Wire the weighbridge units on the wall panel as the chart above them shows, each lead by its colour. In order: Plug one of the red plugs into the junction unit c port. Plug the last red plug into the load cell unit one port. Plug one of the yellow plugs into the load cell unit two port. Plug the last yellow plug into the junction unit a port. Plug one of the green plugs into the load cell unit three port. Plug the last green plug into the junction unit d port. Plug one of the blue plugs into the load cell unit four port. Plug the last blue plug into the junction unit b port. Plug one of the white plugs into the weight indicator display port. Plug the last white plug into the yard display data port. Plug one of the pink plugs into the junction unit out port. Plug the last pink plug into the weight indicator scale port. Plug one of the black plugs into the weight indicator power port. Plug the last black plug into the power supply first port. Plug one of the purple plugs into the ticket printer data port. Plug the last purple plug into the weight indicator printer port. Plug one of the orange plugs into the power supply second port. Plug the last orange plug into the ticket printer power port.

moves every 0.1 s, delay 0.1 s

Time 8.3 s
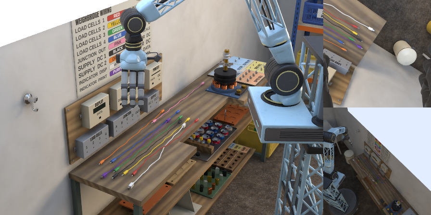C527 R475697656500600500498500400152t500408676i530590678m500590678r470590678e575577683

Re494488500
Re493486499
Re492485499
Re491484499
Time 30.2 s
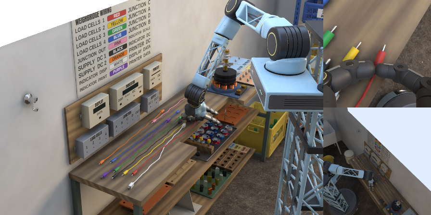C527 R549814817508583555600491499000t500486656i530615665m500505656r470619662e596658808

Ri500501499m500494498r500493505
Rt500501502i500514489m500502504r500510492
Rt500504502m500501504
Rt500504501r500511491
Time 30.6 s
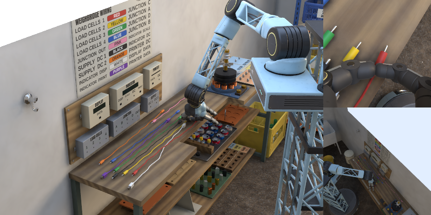C527 R549814817508583555600491499000t500486657i530612668m500505657r470614666e596658808

Rt500502499m500500501
Rt500507495i500500499m500492496r500498501
Rt500511492i500495504m500485491r500493506
Rt500513492i500492507m500483490r500493506
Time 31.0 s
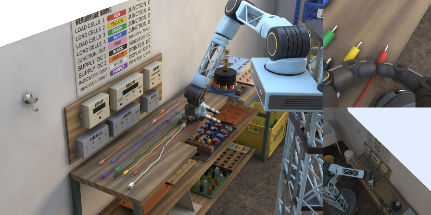C527 R549813817508583555600491499000t500487658i530622659m500506658r470624658e596658808

Ri500493505r500492506
R500500500i500495504r500492506
Ri500495503r500492506
Ri500493504r500492505
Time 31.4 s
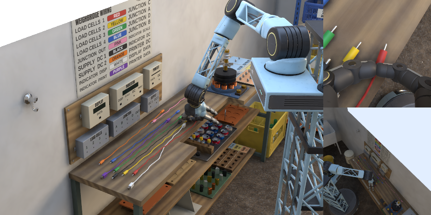C527 R549814817508583555600491498000t500489658i530612667m500506658r470614665e596658808

Ri500495503r500492505
Rt500510493i500499501m500485491r500496503
Rt500502497i500507495m500496497r500506496
Rt500492500i500513490m500510501r500514490
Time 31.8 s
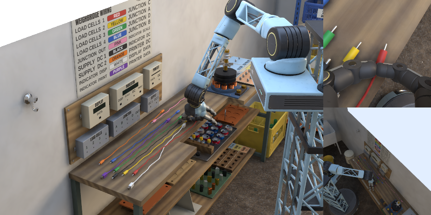C527 R549814817508583555600491498000t500489658i530607671m500506658r470606671e596658808

Rt500488501i500512491m500516502r500512491
Ri500513490r500512490
Rt500493500m500509502r500508493
hold
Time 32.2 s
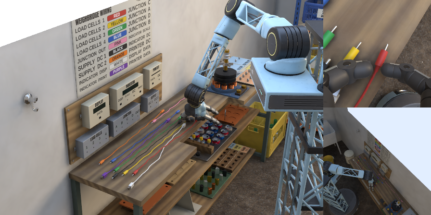C527 R549814817508583555600491498015t500479658i530620661m500518659r470619662e596658808

hold
hold
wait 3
R502493498
R504486496
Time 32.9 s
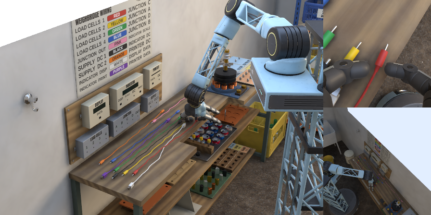C527 R549814817508583555600491499021t500477657i530625657m500521660r470624657e596658808

R504482495
R504485495
R502491497
hold
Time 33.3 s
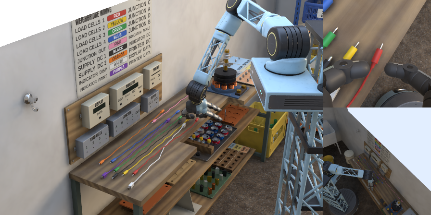C527 R551808815508583555600491499021t500477657i530625657m500521660r470624657e597653808

hold
hold
R499504503500497500500
R499509506500494500500
R499513507500493500500
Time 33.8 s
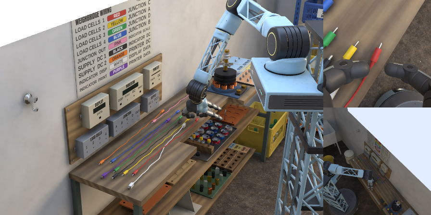C527 R551808815508583555600491500021t500477657i530625657m500521660r470624657e598652808

R499513505500494500500
R500512502
R500510501e503510501
R500507500
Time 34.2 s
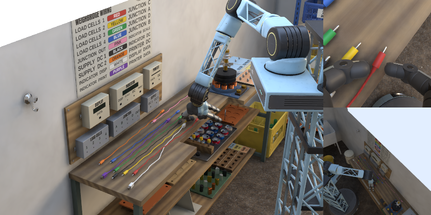C527 R550813817504583555599491508021t500477657i530625657m500521660r470624657e597655808

hold
hold
hold
hold
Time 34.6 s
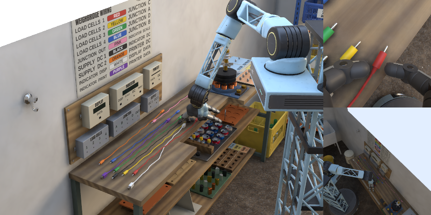C527 R550814817504583555599491507021t500477657i530625657m500521660r470624657e598658808

hold
R501501499
hold
hold
R500500500
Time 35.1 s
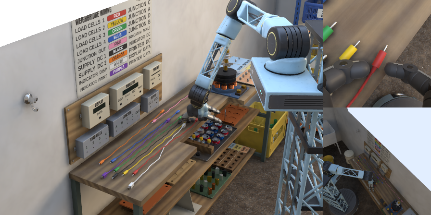C527 R551815817504583555599491507021t500477657i530625657m500521660r470624657e598658808

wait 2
Rt500505500m500496500
Rt500506500m500495500
Rm500495500
Rt500504501m500495500
Rm500495500
Rt500503500m500495500
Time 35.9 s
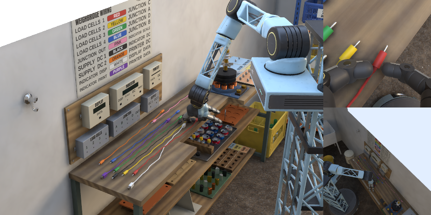C527 R551815817504583555599491507011t500482658i530625657m500516660r470624657e598658808

Rt500504500m500495500
Rt500501498m500497498r500500501
Rt500502497i500497502m500495496r500495504
Rt500505497i500495504m500492496r500493506
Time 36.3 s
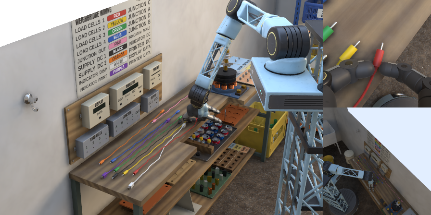C527 R551815817504583555599491507006t500484659i530625657m500513661r470625657e598658808

Ri500495504r500494505
Rt500506497i500492506m500492497r500499500
Rt500507497i500492506m500491496r500502499
Ri500492506m500490495r500502499
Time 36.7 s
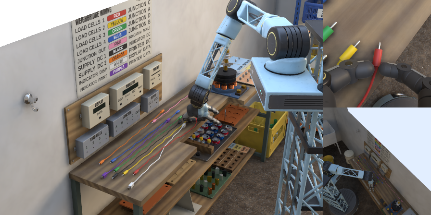C527 R551815817504583555599491507005t500483658i530619662m500512660r470614666e598658808

Rt500507496i500493505m500489494r500502499
hold
Rt500508495i500495503m500488493r500499501
hold
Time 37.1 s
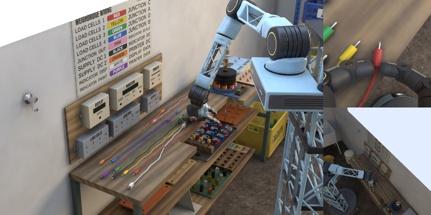C527 R551815817503583555599491507005t500484658i530610668m500512660r470615665e598658808

Rt500509495i500496502m500486492r500497502
hold
Rt500510494i500496502m500485491
Ri500496502m500484491r500496502
Ri500496502m500483490r500495503
R501495499t500511494i500499501
R502486499t500512493i500502499m500482489r500496502
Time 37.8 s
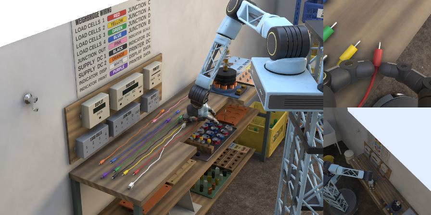C527 R551815817504583555599491507005t500484658i530602672m500512660r470609669e598658808

R500476496500499500500i500504498
R495471491500497500500t500513492m500481489r500499500
R485474482500493499500t500513491m500481488
R471481474501489499500t500514491m500480487e479489494
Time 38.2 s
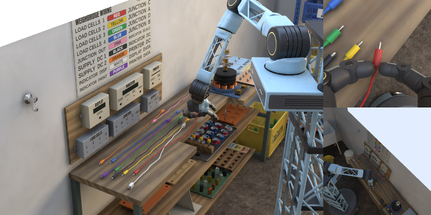C527 R550805815502583555599491510005t500484659i530605671m500512660r470605671e598650808

R462488468501486498500
R458492466501485498500t500515490m500479486r500499501
R457492466501485498500i500499501m500478486
R457493465501485499500e463498487
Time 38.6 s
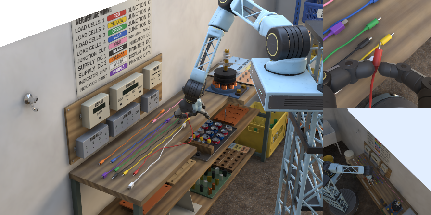C527 R534800802493583556595488529005t500484659i530605671m500512660r470606671e587646805

R458492465501485499500t500516489i500498501m500477484r500498501e465499486
R458493465501485499500e467499486
R458493465501485498500t500517489i500498501m500476484r500498501e466499484
R457492466501485498500t500517488m500475483r500498501
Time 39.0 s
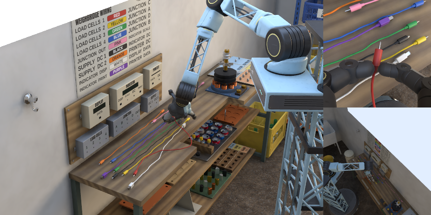C527 R517797788483582555586486548005t500484659i530603672m500512660r470603672e573646799

R457492466501485499500
R458492466501485499500t500518487i500498501m500474482r500498501
R458492466501485499500
R458492466501485499500t500519486i500497501m500473481r500498501e470494479
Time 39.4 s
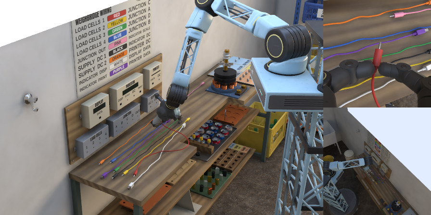C527 R500794773474582552574483565005t500484659i530602673m500512660r470602673e558644791

R458493468501486499500e473496480
R459494472500487498500t500520486i500498501m500472480r500497501e475496480
R461496482500489499500e480496483
R465499493500492500500t500521485i500498501m500471479r500498501e485499487
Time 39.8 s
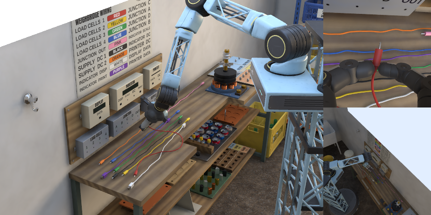C527 R482792761466582547560480578005t500484659i530599674m500512660r470599674e547642783

R471502504500496500500e490503492
R476503510t500522483i500498501m500471478r500498501e494505496
R484503509
R493502504t500520486i500498501m500474482r500497501
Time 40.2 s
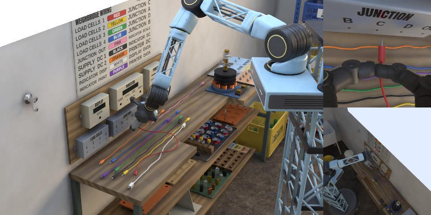C527 R471792762464582545556480580000t500488657i530598675m500505655r470598675e542642778

Rt500520487i500498501r500498501
Ri500498501
Ri500498501m500473481r500499501
Rt500520486
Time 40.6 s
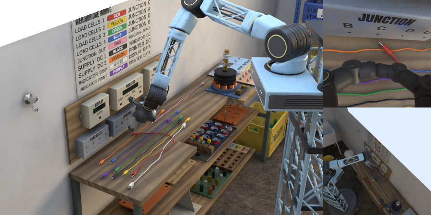C527 R470793763464582545556480581000t500488657i530596676m500505656r470595676e542642778

hold
Rt500518487i500496502m500475482r500496502
R504499497t500515489i500491504m500479486r500491504
R512496492t500511492m500485490
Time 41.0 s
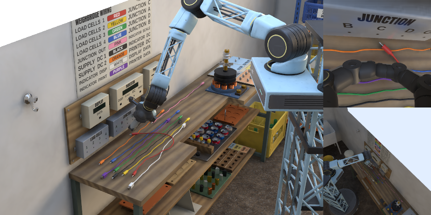C527 R470793763464582545556480581000t500488657i530593677m500505657r470593677e542642778

R520494486500498500500t500507494i500491503m500490494r500491503
R524494480500495500500t500503496i500492503m500496497r500492503
R520497476499490500500t500499498i500493502m500502501r500492502
R511500474499485499500t500498499i500504498m500505502r500504498
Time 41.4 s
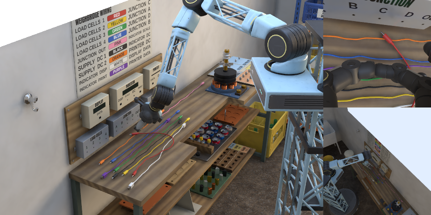C527 R478791756462582543552480583000t500487657i530583681m500505656r470583681e543640779

R504502475499481499500i500516494r500516494e504499503
R501503475498479499500i500521491m500503502r500522491e505499504
R501503476498479500500i500517492m500501501r500517492
R500503477498479500500t500500501i500517491m500502501r500517491
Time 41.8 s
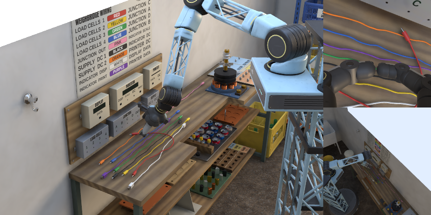C527 R480792746453583531528481594001t500485657i530597675m500509658r470598675e544639780

R501504476498479500500t500498501i500520488m500504501r500516490
R500503476498479499500i500519487m500505501r500516489
R501503476498480499500m500504501r500514489
R500503476498479500500i500508493m500502501r500510492
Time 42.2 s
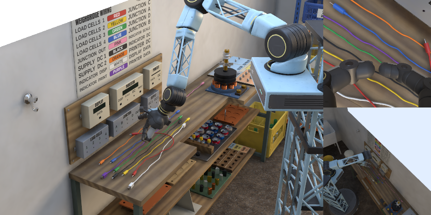C527 R480793736447584515500483598006t500484657i530619662m500513659r470616664e545638780

R500504476498479500500
R500503477498479499500i500502498
R499503476498480499500i500502498r500501499
R499503475498480500500
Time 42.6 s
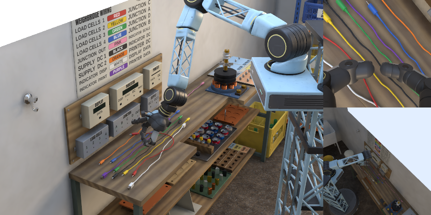C527 R480794726446584497471485594008t500484657i530623659m500515660r470624658e544638780

R500503476498479500500i500503497
R500503476498479499500
R500503476498479499500
R499504475498480499500
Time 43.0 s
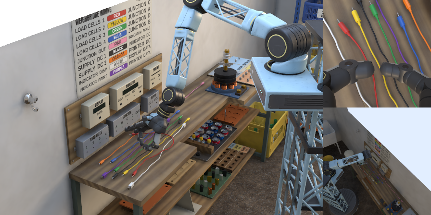C527 R480796716450585481445487583008t500483657i530622659m500515660r470624657e543638779

R499504476498480499500t500499501m500501500
R499503476498479499500
R499503476498479500500
R499503476498479500500t500499500m500501500
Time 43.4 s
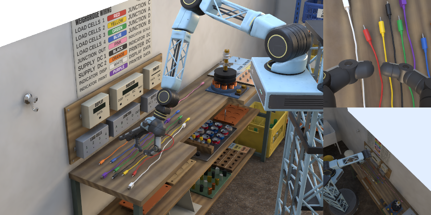C527 R480797705459585466424489564009t500483658i530622659m500515660r470624657e541639777

R498503476498480499500
R497504476498480499500
R496509479498482499500t500499500m500501500
R492517486499486500500
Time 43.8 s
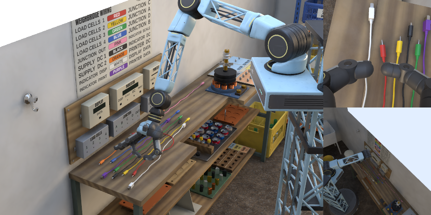C527 R479799695471584454409491540010t500482658i530622659m500516660r470624657e538643775

R487522494499491500500
R487524499
R490518503
R495509502
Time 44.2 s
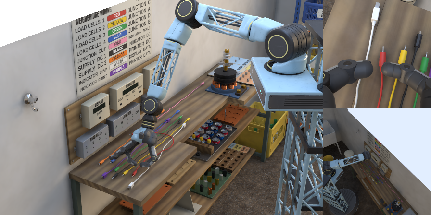C527 R475808693477584450405492529012t500482658i530622659m500517660r470624657e535653773

R498502501
hold
hold
R497505502
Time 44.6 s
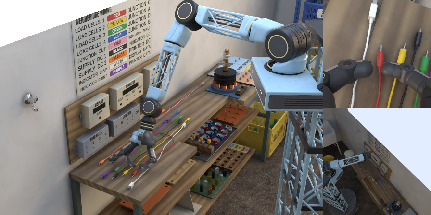C527 R474809693477584450405491530012t500482658i530622659m500517660r470624657e535656773

R495510503
R495513503
R497512502
R499510501
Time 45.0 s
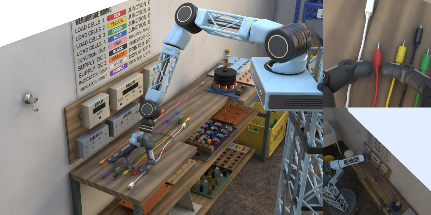C527 R472813694477583450405492530012t500482658i530622659m500517660r470624657e535659773

R500509500
hold
R500502500
Rt500499501
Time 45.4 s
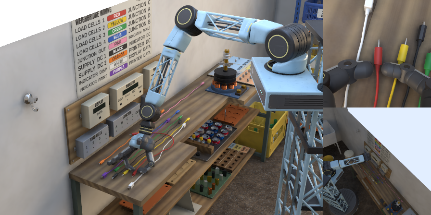C527 R472815694477584450405491530011t500482657i530622659m500517660r470625656e535662773

hold
hold
Rt500498501
hold
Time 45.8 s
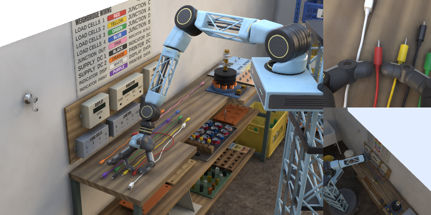C527 R472815694477584450405491530011t500482657i530622659m500517660r470625656e535662773

R500501500
Rt500498502
hold
Rr500499501
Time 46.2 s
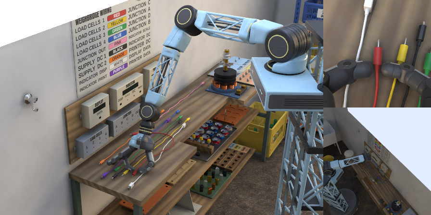C527 R472815694477584450405491530012t500482657i530622659m500517660r470625656e535662773

hold
hold
hold
Rt500503501i500502498m500496500
Rt500504501m500495500
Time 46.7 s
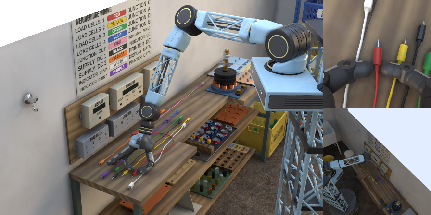C527 R472815694477584450405491530012t500481658i530622659m500517660r470625657e535662773

Rt500504500m500495500
Rt500504500i500503497m500495500r500500501
Rt500499500m500499499
Rt500504497i500501499m500491495r500496503
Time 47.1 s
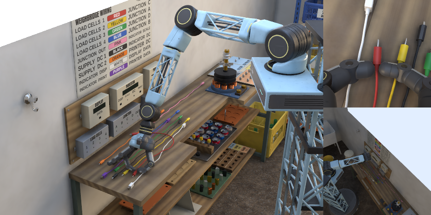C527 R472815694477584450405491530005t500484658i530621660m500513661r470625657e535662773

Rt500509495i500498502m500484491r500494505
Rt500512493i500494505m500480487r500491508
Ri500492506r500490508
Ri500492506r500489508
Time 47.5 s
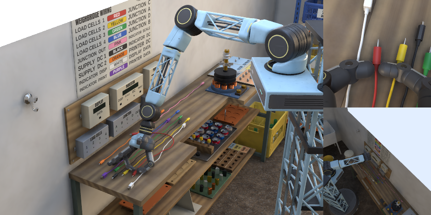C527 R472815695476584451405490530005t500484658i530617663m500512661r470621661e535662773

Ri500494505r500490507
Ri500494504r500492506
hold
R501501499t500515491i500499501m500477485r500492506
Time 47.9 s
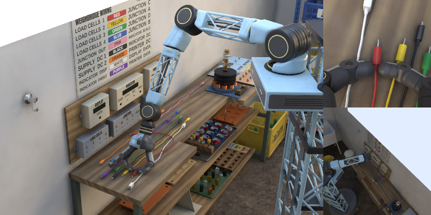C527 R472815695475584451405489530005t500484658i530608670m500512661r470619662e535662773

R502492498t500521486m500468476
R504482497t500522485i500504497m500467474
R505472494499501499500m500466474r500492506
R505466491499503499500t500520487i500501499m500470478r500492505
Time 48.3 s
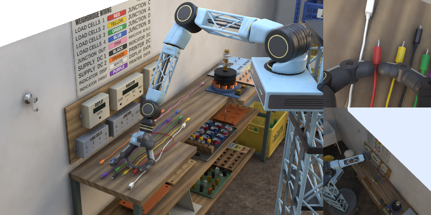C527 R473810694476584451405490530005t500484659i530605672m500512661r470612667e535658773

R504461484499508499500t500517489i500500499m500474482r500492505
R503458477499512500500t500514491i500501499m500479487r500492505
R503456470499515500500t500513492i500504498m500481488r500492505
R504455468499516500500t500515490i500507496m500478485r500494503
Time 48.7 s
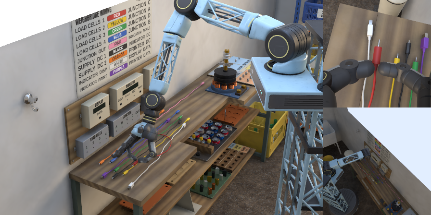C527 R474795687470583453410491542004t500484659i530599676m500512661r470603673e533643770

R503454468499516500500t500517488m500475482r500498501
R503455468499516501500t500519486m500472479r500501499
R503455468498516501500t500521485i500503498m500469477r500500499
R504455468498517501500t500523483m500467474r500499500
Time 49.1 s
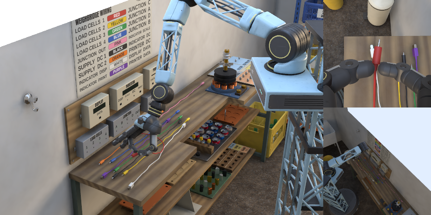C527 R475776674459582460422491562004t500484659i530606671m500512661r470600675e529625760

R503455468499517500500r500497501
R503455467499516500500r500496502e495461465
R502456468499515500500
R503459471499515501500t500525481m500467474
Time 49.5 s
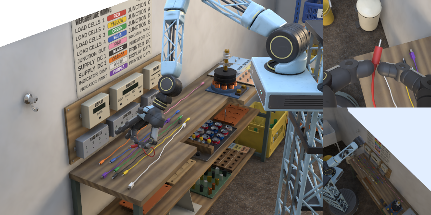C527 R477758661451581469438492578002t500483661i530606672m500508659r470596676e527608747

R502467476499512501500t500522485m500474481
R502477482499509500500t500521485
R500488491t500521485
Rt500521485m500473480
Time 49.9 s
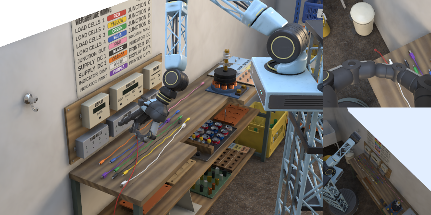C527 R477746652446581476452493587000t500488658i530606672m500504656r470595677e527597735

hold
R500500500500500500500
Rt500520485i500501499m500474481r500497501
Rt500516488i500497502m500479486r500493503
